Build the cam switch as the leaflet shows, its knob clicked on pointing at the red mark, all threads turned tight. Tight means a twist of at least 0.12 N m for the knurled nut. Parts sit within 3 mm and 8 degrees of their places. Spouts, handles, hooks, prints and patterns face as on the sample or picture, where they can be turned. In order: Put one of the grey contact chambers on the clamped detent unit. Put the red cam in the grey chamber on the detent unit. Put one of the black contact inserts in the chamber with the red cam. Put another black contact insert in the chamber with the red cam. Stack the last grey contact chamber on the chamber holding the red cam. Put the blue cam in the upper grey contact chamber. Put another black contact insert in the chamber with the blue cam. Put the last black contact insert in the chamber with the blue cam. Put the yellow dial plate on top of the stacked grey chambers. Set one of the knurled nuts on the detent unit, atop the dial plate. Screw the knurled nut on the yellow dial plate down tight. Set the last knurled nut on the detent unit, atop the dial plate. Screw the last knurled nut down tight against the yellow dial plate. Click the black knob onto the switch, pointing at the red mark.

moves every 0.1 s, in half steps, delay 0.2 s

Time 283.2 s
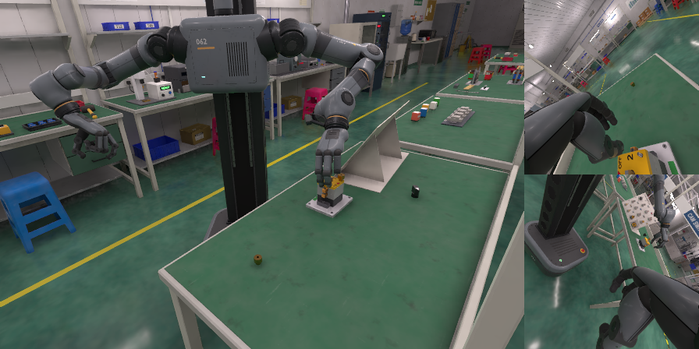C527 R368585451487596477599515507036t517510614i527582615m506544574r487540567e344537544 L538594420503597477539521590029t518475624i526430625m506429624r487460566e591533529

L428508427492496509500
L430508428494496508500
L429508430496498507500
L429512430504496505500
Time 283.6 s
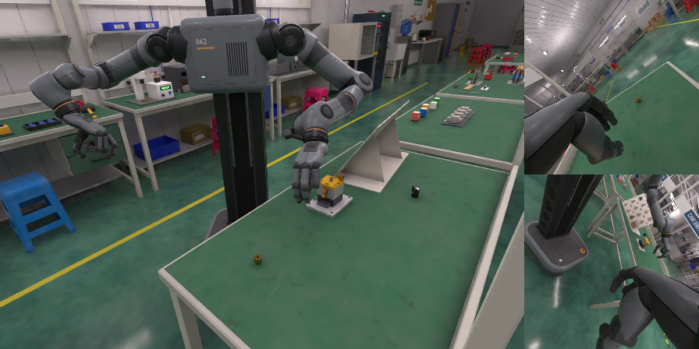C527 R367585451487596477599515507036t517510614i527582615m506544574r487540567e344537544 L520596402499594467534531589028t517475623i526431624m506431624r487460567e581555516

L430518428515496503500
L436520430524496500500
L444522436531496497500
L449522444533496498500
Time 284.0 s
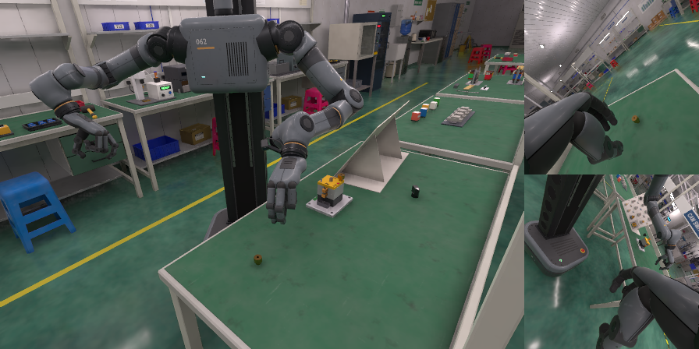C527 R367585451487596477599515507036t517510614i527582615m506544574r487540567e344537544 L506599389497596471531528591028t517475623i526431624m506431624r487460567e568564497

L454522450530496499500
L468526466521498497500
L482528480511500498500
L494520494
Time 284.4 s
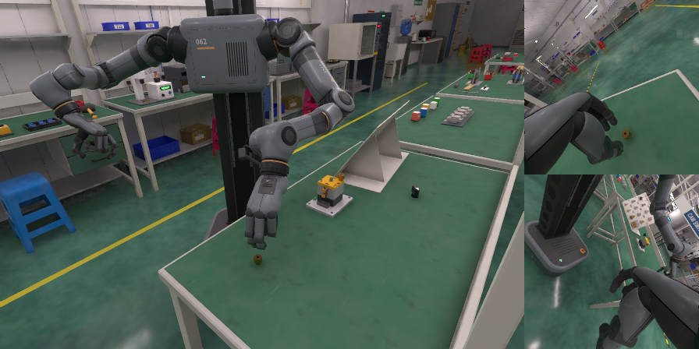C527 R367585451487596477599515507036t517510614i527582615m506544574r487540567e344537544 L493605375500600497529503596028t517475623i526431624m506431624r487460567e554561476

L498508499
L502502501
hold
L501500498
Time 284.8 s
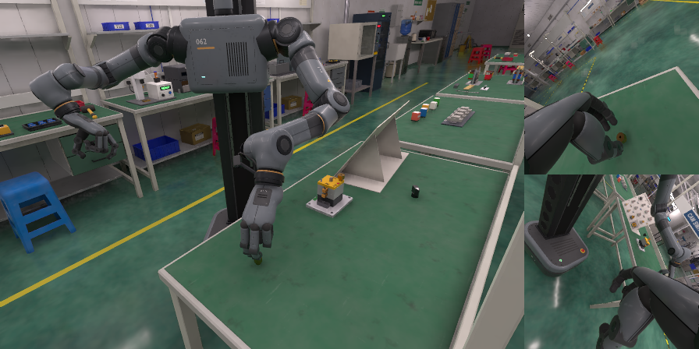C527 R367585451487596477599515507036t517510614i527582615m506544574r487540567e344537544 L492609374500600500529500596028t517475623i526431624m506431624r487460567e549561472

L499512497502500501500
L495526497
L494532498500498500500
L498532499
L500524500
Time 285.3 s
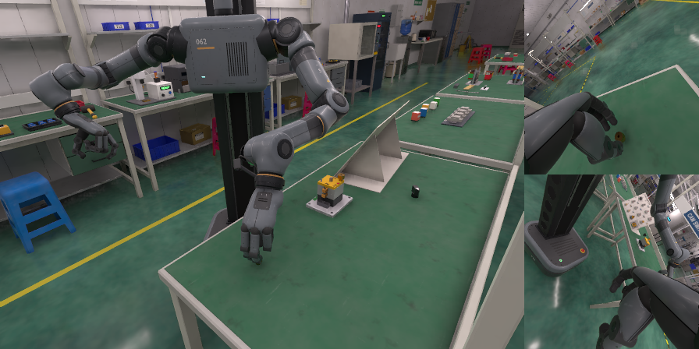C527 R367585451487596477599515507036t517510614i527582615m506544574r487540567e344537544 L491612374500600500529500596028t517475623i526431624m506431624r487460567e548561472

L500514500
L499506502
hold
L500500500
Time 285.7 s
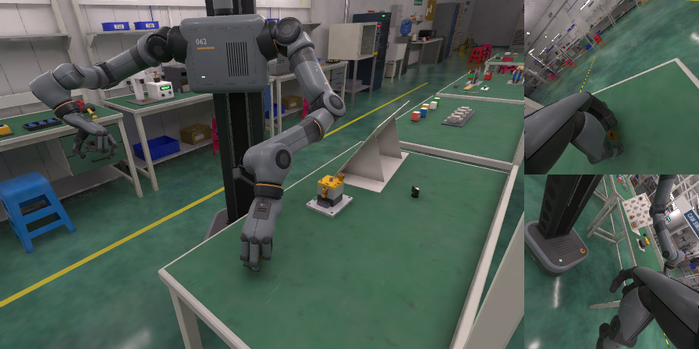C527 R367585451487596477599515507036t517510614i527582615m506544574r487540567e344537544 L491617373500600500528500596028t517475623i526431624m506431624r487460567e546563473

hold
Lt500499500i500501500m500501500
Lt500496500i500504500m500505500
hold
Lt500496500i500504500m500505500
Lt500496500i500504500m500505500
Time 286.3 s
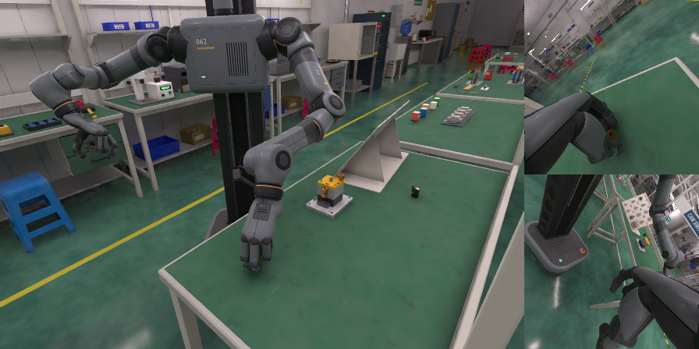C527 R367585451487596477599515507036t517510614i527582615m506544574r487540567e344537544 L491617373500600500528500596027t517475623i526431624m506431624r487460567e546563473

Li500504500m500505500
Lt500496500i500504500m500505500
Lt500501500i500504500m500499500
Li500504500m500499500
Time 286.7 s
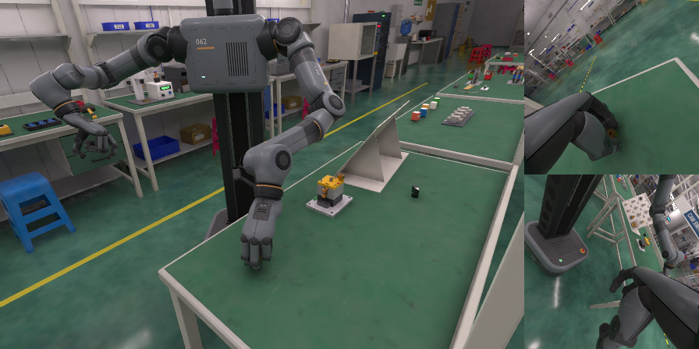C527 R367585451487596477599515507036t517510614i527582615m506544574r487540567e344537544 L491617373500600500528500596015t517470624i525437625m506438625r487460567e546563473

Li500505500
Li500505500
Li500505500
Li499506500
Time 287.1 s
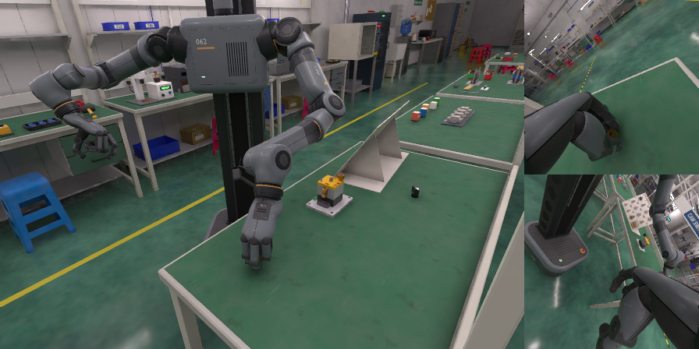C527 R367585451487596477599515507036t517510614i527582615m506544574r487540567e344537544 L491617373500600500528500596014t517471624i525441625m506438625r487460567e546563473

Lt500496499i500501499m500502499
Lt501493499i500502499m500504499r500500498
Lt501492499i500501499m500504499r500500497
Lm500504499
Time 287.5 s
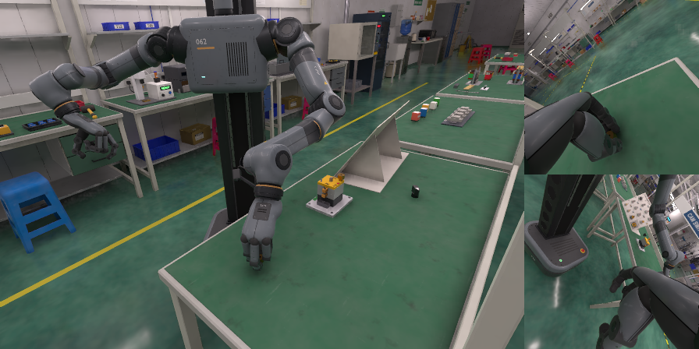C527 R367585451487596477599515507036t517510614i527582615m506544574r487540567e344537544 L491617373500600500528500596012t517471624i524447625m506438625r487460567e546563473

Li500502499m500505498r500500497
Lt500494498i500502499m500506498r500500497
Lt500492498i500503499
Lm500506497r500500497
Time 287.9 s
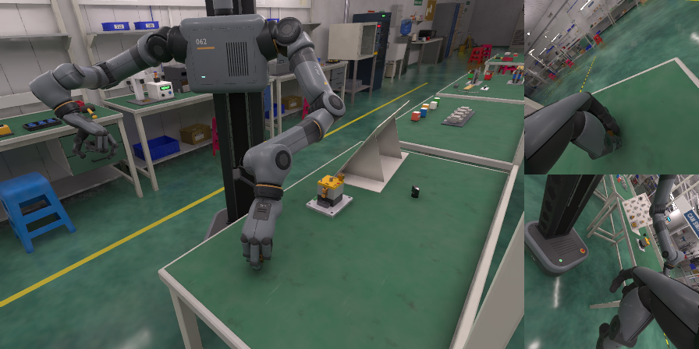C527 R367585451487596477599515507036t517510614i527582615m506544574r487540567e344537544 L491617373500600500528500596008t517468624i524447624m506439625r487459563e546563473

Lt500491497m500507497
L504484505497500501500i500502499m500508497r500499497
L510466514494500501500t499490497
L529460536486500503500r500499498
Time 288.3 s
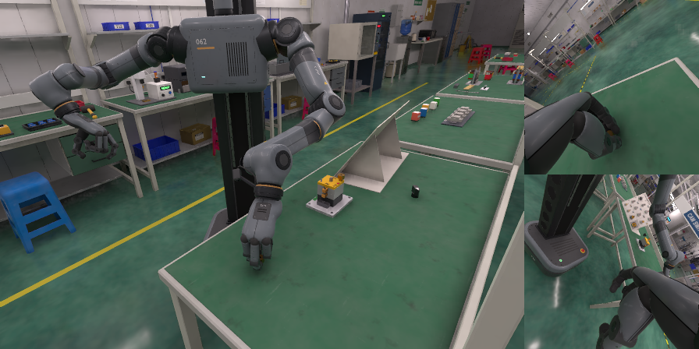C527 R367585451487596477599515507036t517510614i527582615m506544574r487540567e344537544 L491617373500600500528500596007t518467623i524449624m506439625r487459560e546563473

L548464561478500504500r500499498e577510579
L557470577476500503500t500490497i500502500m500510496e581508594
L558472578479500503500t500488497r500499499
L557474577487500501500
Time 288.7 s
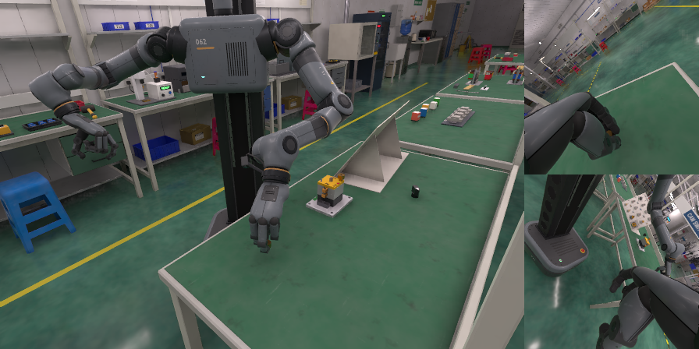C527 R367585451487596477599515507036t517510614i527582615m506544574r487540567e344537544 L497610381499599490528510596006t517466623i524449623m506439625r487458557e557564483

L556474574496500499500
L557474573501500498500m500511495
L557474573504500498500
L557474573505500496500
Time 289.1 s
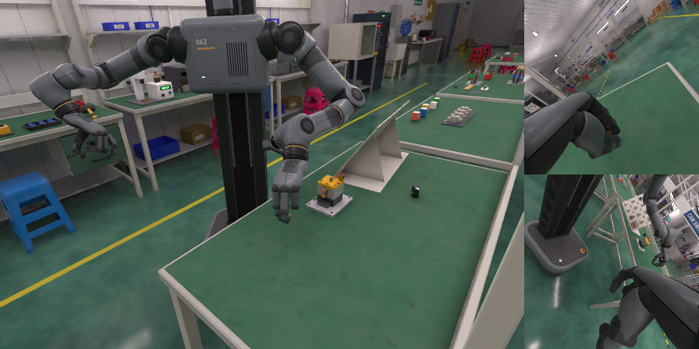C527 R367585451487596477599515507036t517510614i527582615m506544574r487540567e344537544 L509604397498598479528521594005t517466623i524450624m506438625r486457556e572562502

L559474574507498497500
L559474574510498500500
L558474571514500500500i500504499e548410554
L554476566517500500500
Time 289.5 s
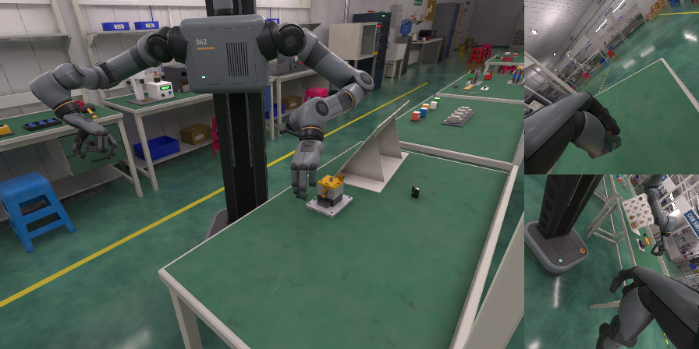C527 R367585451487596477599515507036t517510614i527582615m506544574r487540567e344537544 L520598411500598481528518594005t517466623i524450623m506439625r486457556e583552518

L549480560517500500500
L535494545514500500500
L521508526510500500500
L512510511t500491497i500500499m500510496
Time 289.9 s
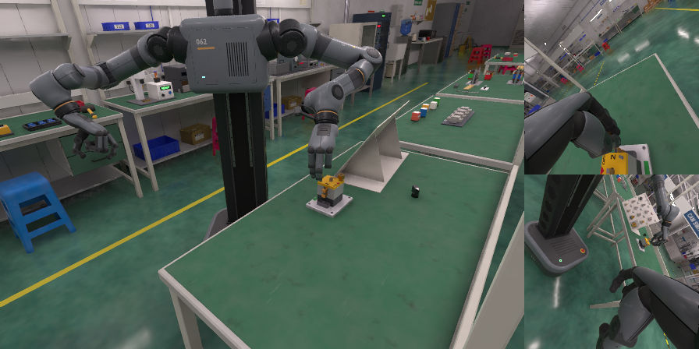C527 R367585451487596477599515507036t517510614i527582615m506544574r487540567e344537544 L533593428499600492527507596003t517465623i524453623m506439625r486457556e591533529

L505504503t499495498i500498500m500508497
Lt499496499r500500501
hold
Lm500507498r500501502
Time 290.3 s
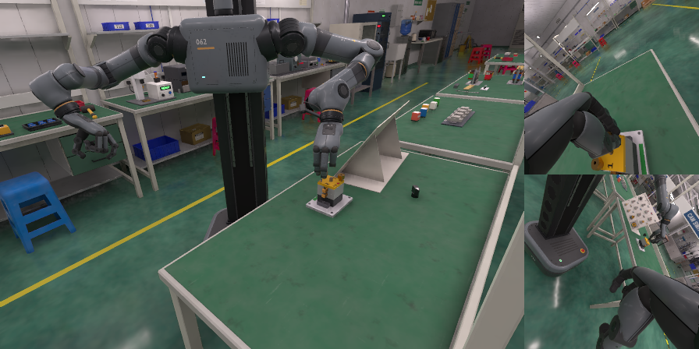C527 R367585451487596477599515507036t517510614i527582615m506544574r487540567e344537544 L536594432499600497528503596003t517465623i524452623m506439625r486457556e592529531

L499502502m500506498
hold
L499500502500502500500
hold
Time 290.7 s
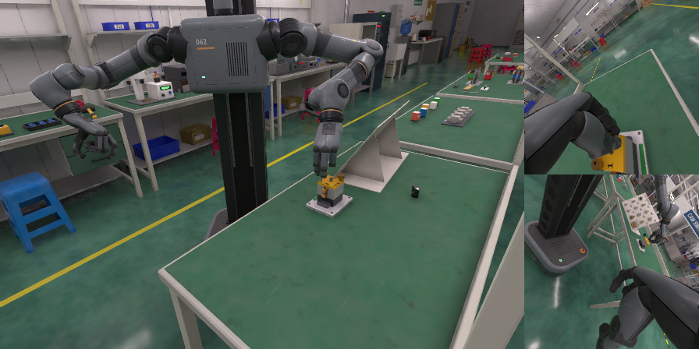C527 R367585451487596477599515507036t517510614i527582615m506544574r487540567e344537544 L536594432500600497528503596005t516467624i524451623m506440625r487458558e592530531

L500500500
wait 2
L497500501
L493502503
L493506503
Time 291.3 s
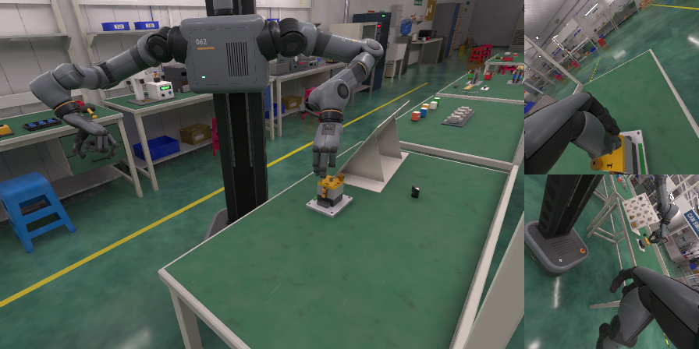C527 R367585451487596477599515507036t517510614i527582615m506544574r487540567e344537544 L536594432500600497528503596005t516467624i524451623m506440625r487458558e592529531

L497508501
L500510500
L500512500
L502514501t500493498
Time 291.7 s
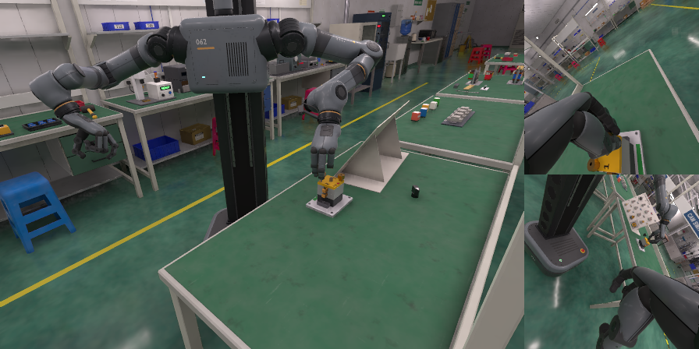C527 R367585451487596477599515507036t517510614i527582615m506544574r487540567e344537544 L535595433500600497528503596005t516467624i524451623m506440625r487458558e592531531

L502512501t500492498m500507497
Lt501491497i500501500m500505498r500499499
Lt502493497i500503499
Lt501498500i500501500m500499501
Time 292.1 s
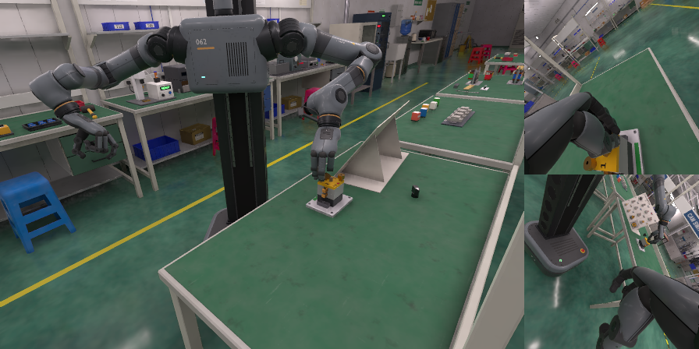C527 R367585451487596477599515507036t517510614i527582615m506544574r487540567e344537544 L535598433500600497528503596000t516463623i524450623m506445623r487458558e591532531

Lt501499500i500502500m500500501r500501501
Lr500501502
Lt501497499m500501500r500501503
Lt501499500m500500501
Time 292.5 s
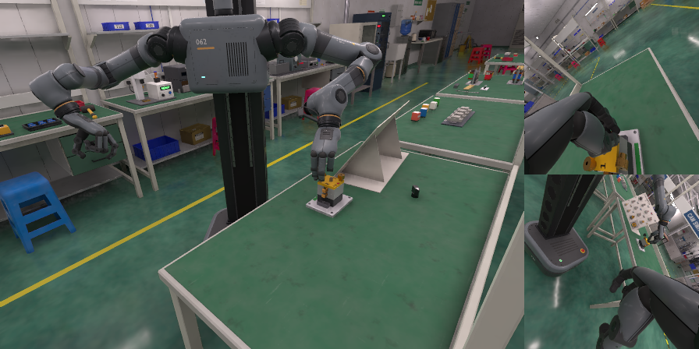C527 R367585451487596477599515507036t517510614i527582615m506544574r487540567e344537544 L535598433500600497528503596000t516461622i524449624m506446623r486457558e591532531

Lm500499500
Lm500499500
Lm500501500
Lm500501500
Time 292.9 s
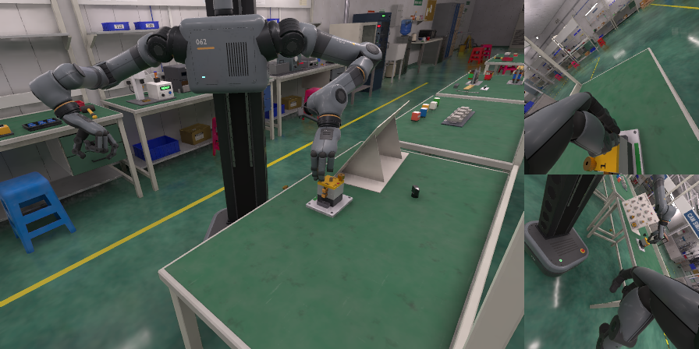C527 R367585451487596477599515507036t517510614i527582615m506544574r487540567e344537544 L535598433500600497528503596000t517462623i524450624m506446624r487458560e591532531

hold
hold
hold
hold
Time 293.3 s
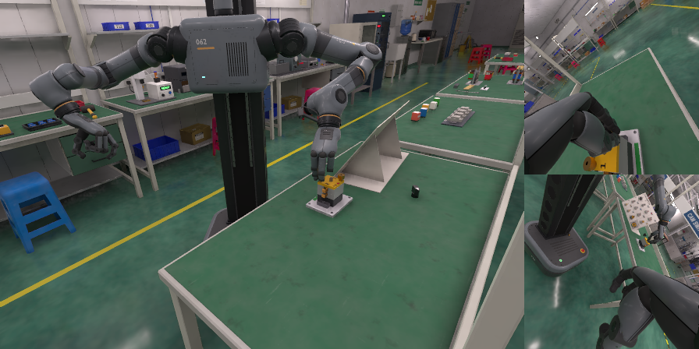C527 R367585451487596477599515507036t517510614i527582615m506544574r487540567e344537544 L535598433500600497528503596000t517462623i524450624m506446624r487458560e591532531

L500496500
L500478500t501500500i500499500m500498500r500501501
L499458497498502499500t500507501i501490502m500491501r500501503
L495450487491510496500t500513501i502482501m500485501r500501505
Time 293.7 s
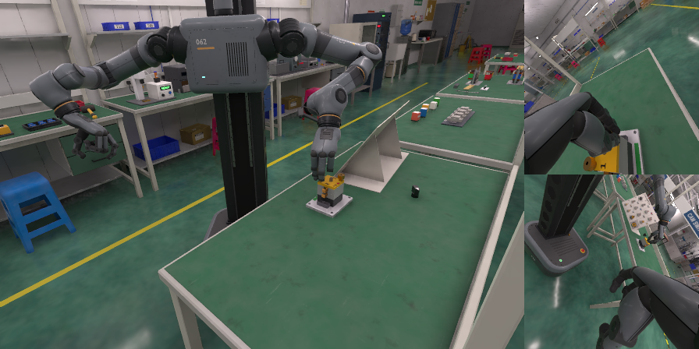C527 R367585451487596477599515507036t517510614i527582615m506544574r487540567e344537544 L535597433500600497528503596000t517462623i524450624m506446624r487458561e591532531

L488454475485520494500t500514501m500485501r500501505
L486466467481524492500t500510500i501487499
L488476465478526493500
L488482468479524495500
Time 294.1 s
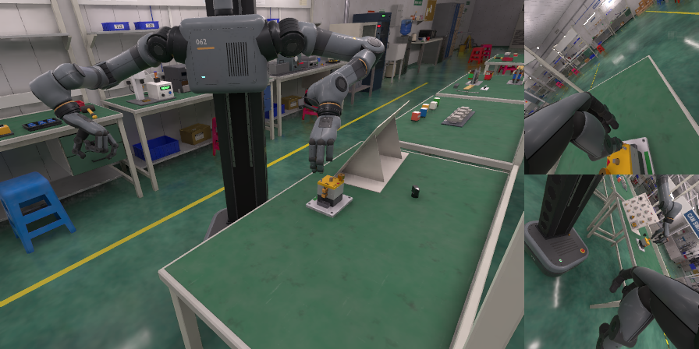C527 R367585451487596477599515507036t517510614i527582615m506544574r487540567e344537544 L534588430502600491536508593022t517473624i525436625m506433625r487460565e593527530

L490484472483522496500
L492488480487518498500
L494492484488512499500
hold
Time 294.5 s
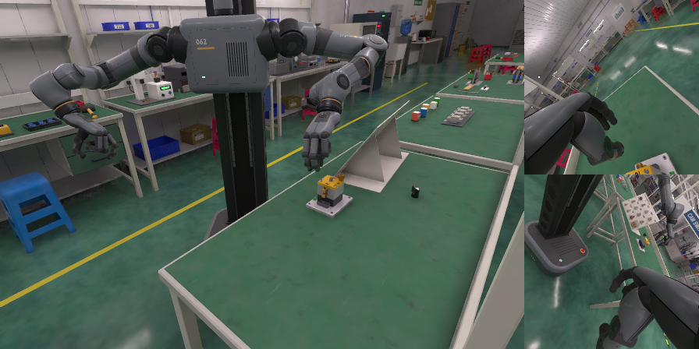C527 R367585451487596477599515507036t517510614i527582615m506544574r487540567e344537544 L531583422503597476553519583032t517477624i526429625m506429625r487460566e594525526

L499498497
L500500500500500500500
hold
B499500500
B490500500
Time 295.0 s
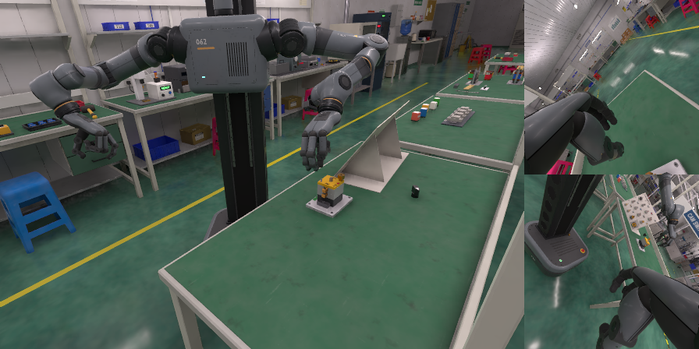C527 R367585451487596477599515507036t517510614i527582615m506544574r487540567e344537544 L530582420502596471557523579032t517478624i526429625m506429625r487460566e594525525

B475500500
B461500500
B455500500
B459500500
